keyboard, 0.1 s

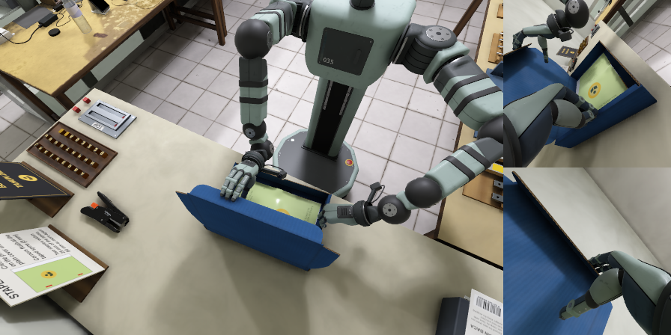R -74 575 225, -39 21 -90, -8 -98 -20, 81, tips 13 -11 103, 18 89 104, 3 90 105, -11 90 102. L 171 746 230, -22 98 2, 97 22 -13, 0, tips 11 -38 103, 18 -40 105, 4 -38 104, -10 -39 102. Base. Camera 1606, -6 87 48, 100 6 0

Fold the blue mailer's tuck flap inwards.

R> f3 s1 x7 index 1 0 0
